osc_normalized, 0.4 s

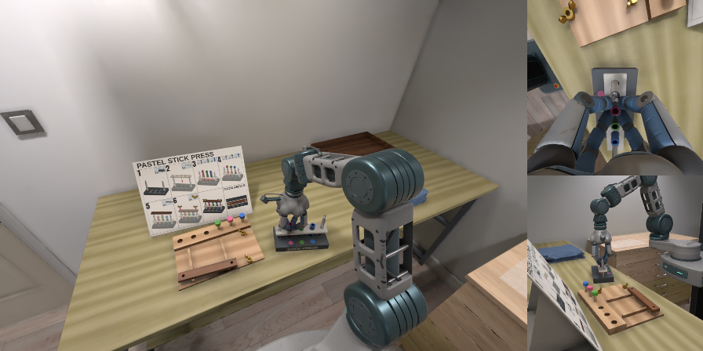R 487 -119 94, 0 -1 -100, 51 -86 1, 12, tips 0 -15 157, 16 0 157, 0 15 158, -15 0 157. Base. Camera 22 136 725, 75 -24 -61, -31 -95 0

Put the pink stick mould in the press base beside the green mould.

[0.001, 0.000, -0.054, 0.000, 0.000, 0.000, 1.00, 0.000, 0.000, 0.000, 0.000, 0.000, 0.000, 0.000, 0.000, 0.000, 0.000, 0.000, 0.000, 0.000, 0.000, 0.000]
